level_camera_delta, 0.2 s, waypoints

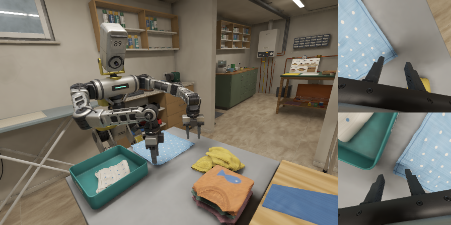R -91 403 598, 0 100 0, 7 0 100, 46. L 104 402 767, 0 100 0, 100 0 -7, 46. Base. Camera 460, -2 31 95, 100 7 0

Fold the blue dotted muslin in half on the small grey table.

R500500500500499500500 L500500501500499500500 B500500500
